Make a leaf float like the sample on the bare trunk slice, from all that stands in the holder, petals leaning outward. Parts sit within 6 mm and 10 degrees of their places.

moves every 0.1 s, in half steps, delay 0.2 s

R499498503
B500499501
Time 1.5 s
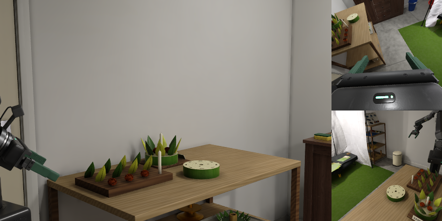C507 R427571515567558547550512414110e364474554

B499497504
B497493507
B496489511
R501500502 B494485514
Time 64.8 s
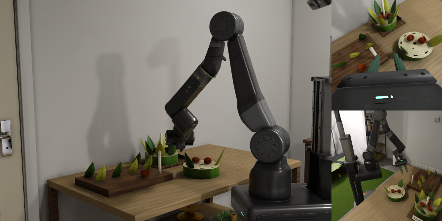C507 R506599692483562576598505518040e553476633

R417542461492496494500
R431548473494496495500
R452548488494498495500
R470542499497498497500
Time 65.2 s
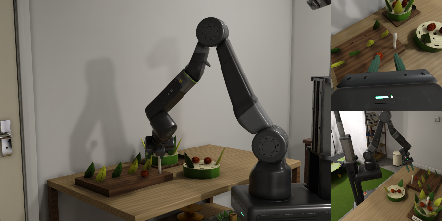C507 R486605682483567572598502521040e540482631

R485528507
R496514508
R501504504500500500500
hold
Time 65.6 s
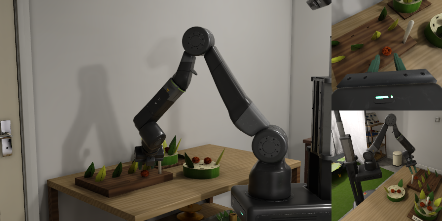C507 R478614681484569570598500522040e529489633

hold
R502498499
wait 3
R504498501
hold
hold
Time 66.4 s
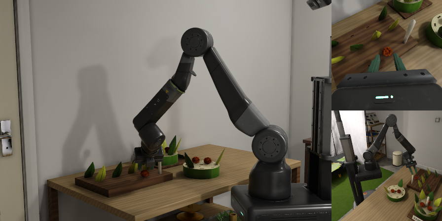C507 R478615682484569570598500522040e529489634

hold
R499508511
R496520522
R494532535
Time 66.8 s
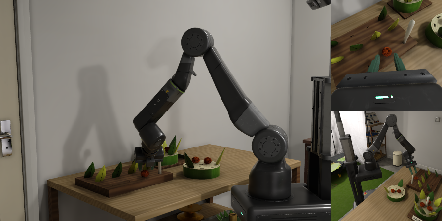C507 R478615682484569570598500522040e529489634

R494536540
R495528531
R498516515
R502504506
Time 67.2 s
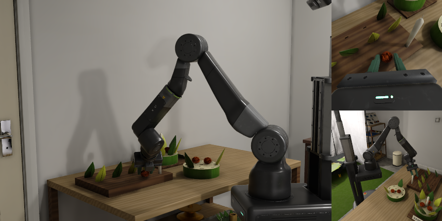C507 R477622690484570570598500522040e524494639

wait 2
R501498497500500500497
R501498497500500500496
hold
R502498499
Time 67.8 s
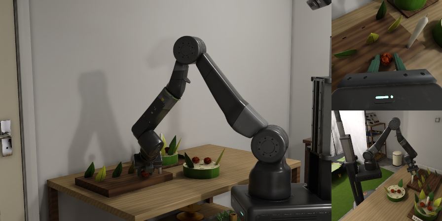C507 R477624691484569570598500522040e522496641

hold
R502498499500500500497
hold
hold
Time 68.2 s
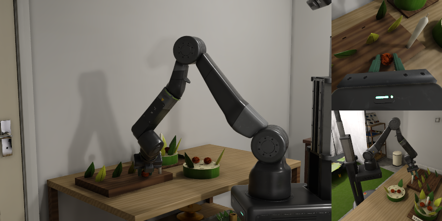C507 R477624691484569570598500522034e522496641

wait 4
R502498499500500500497
R502498499500500500496
R502498499500500500509
hold
R503498497501500502497
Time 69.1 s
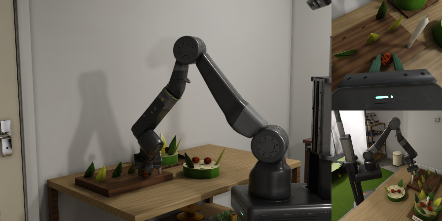C507 R477624691484570570598500522033e522496641

R503498497501500502496
R502498499500500500509
hold
R502498499
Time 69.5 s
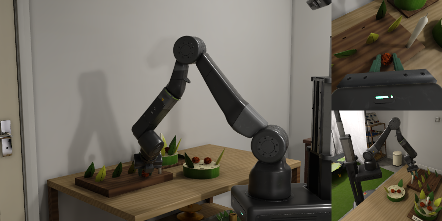C507 R477624691484569570598500522032e522496641

hold
R501498497500500500497
R501490497500500500496
R502478499500500500509
R504458499
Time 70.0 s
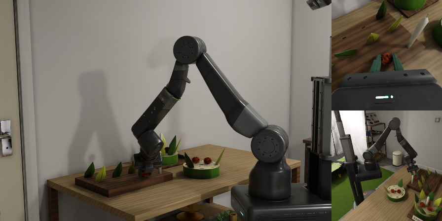C507 R476624691484570570598500522031e522496641

R504438501501500502500
R508418504502498508497
R518406509506498511509
R540406519506500513500
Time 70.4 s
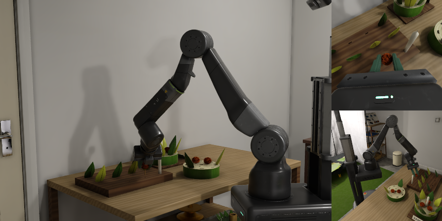C507 R477613691483569570598501522031e529491639

R560416530508504512500
R580434540507508508500
R592454547504512507500
R600472550503514503500
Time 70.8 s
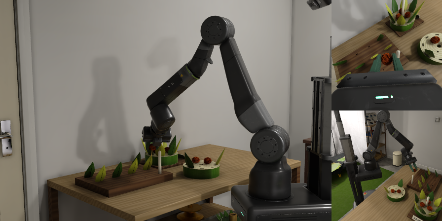C507 R486595696478564574597508522031e547479635

R603486549502516499500
R603500549501518497500
R603512549499518496500
R601524548496518493500
